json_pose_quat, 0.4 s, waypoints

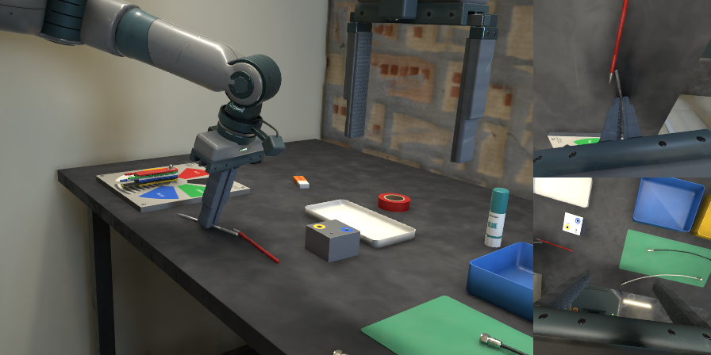R 625 -202 229, 0 0 -100, 0 -100 0, 128. L 639 185 16, -6 34 -94, -98 -18 0, 5. Camera 131 -545 343, 63 73 -27, 76 -65 4
{"right": {"position": [0.625, -0.202, 0.229], "rotation": [0.000, 1.000, 0.000, -0.001], "gripper": 0.128}, "left": {"position": [0.639, 0.185, 0.016], "rotation": [0.113, -0.757, 0.629, 0.135], "gripper": 0.005}}

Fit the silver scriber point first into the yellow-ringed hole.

{"left": {"position": [0.640, 0.182, 0.043], "rotation": [0.080, -0.763, 0.634, 0.095], "gripper": 0.000}}
